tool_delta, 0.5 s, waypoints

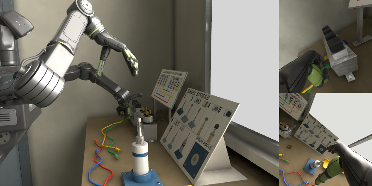R -79 50 786, 0 100 0, 98 0 20, 96, tips 15 -12 123, 21 106 124, 4 106 125, -13 107 122, -28 104 102. L -80 382 1417, 16 97 16, 28 12 -95, 1, tips 17 -35 106, 18 -57 109, 7 -45 63, -10 -43 56, -22 -42 51. Base. Camera 418, 0 15 99, 100 3 0

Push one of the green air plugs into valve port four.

R500500500 L480497496500500501499t503488494i503513492m500500500r499500501l501501500 B500500500
